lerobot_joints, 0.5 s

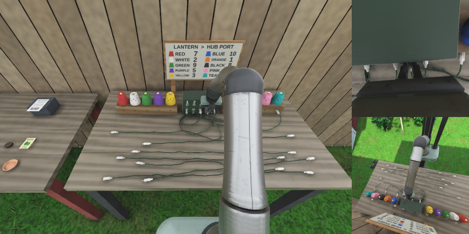R joints 3 47 -1 82 3 37 -7, 696 -45 57, 24 0 -97, 1 -100 0, 11. Torso joints 491. Base. Head 0 46. Camera 12 150 704, 70 0 -72, 0 -100 0
{"j1.pos": 3.5, "j2.pos": 47.0, "j3.pos": -1.3, "j4.pos": 82.5, "j5.pos": 3.3, "j6.pos": 36.9, "j7.pos": -7.1, "grip.pos": 10, "t1.pos": 490.8, "forward.pos": 0.0, "left.pos": 0.0, "turn_left.pos": 0.0, "pan.pos": 0.0, "tilt.pos": 45.8}

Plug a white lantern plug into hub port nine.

{"j1.pos": 3.4, "j2.pos": 48.9, "j3.pos": -1.3, "j4.pos": 78.7, "j5.pos": 3.3, "j6.pos": 38.6, "j7.pos": -6.9, "grip.pos": 0, "t1.pos": 490.7, "forward.pos": 0.0, "left.pos": 0.1, "turn_left.pos": 0.0, "pan.pos": 0.0, "tilt.pos": 45.8}
